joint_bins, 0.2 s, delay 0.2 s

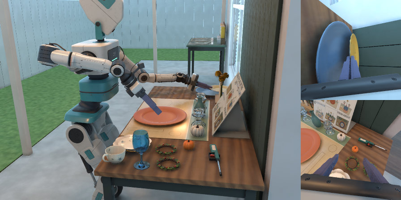R joints 17 109 -25 113 -64 38 -17, 475 -410 216, 57 27 -77, 43 -90 0, 92. L joints 35 28 18 43 -111 29 26, 714 578 46, 94 10 -33, 32 3 95, 3. Torso joints 331. Base. Camera 734 -1699 679, -20 93 -31, 98 21 -3

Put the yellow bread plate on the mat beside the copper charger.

130 128 126 128 129 128 127 184 112 128 136 151 144 134 120 0 128 128 128 128
